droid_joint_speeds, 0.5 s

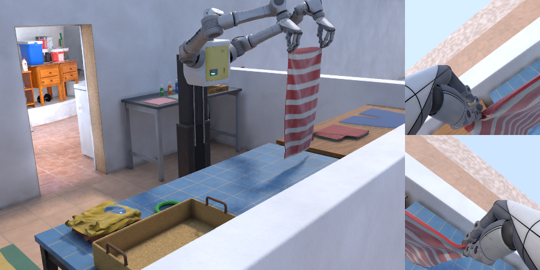R joints 108 48 -78 73 90 -83 49, 774 -161 654, -14 0 -99, 99 -1 -14, 0, tips 17 42 135, 26 53 135, 7 55 136, -11 51 131. L joints 108 47 -77 72 89 -83 49, 776 153 654, -14 0 -99, -99 1 14, 0, tips 17 -44 134, 25 -55 136, 3 -55 135, -11 -51 131. Torso joints 897. Base. Camera 1875 -1914 810, -68 68 -28, 71 70 -3

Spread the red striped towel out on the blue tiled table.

[0.00, 0.00, 0.00, 0.00, 0.00, 0.00, 0.00, 1.00, 0.000, 0.000, 0.000, 0.000, 0.000, 0.000, 0.000, 0.000, 0.000, 0.000, 0.000, 0.000, 0.00, 0.00, 0.00, 0.00, 0.00, 0.00, 0.00, 1.00, 0.000, 0.000, 0.000, 0.000, 0.000, 0.000, 0.000, 0.000, 0.000, 0.000, 0.000, 0.000, 0.000, 0.000, 0.000, 0.000]
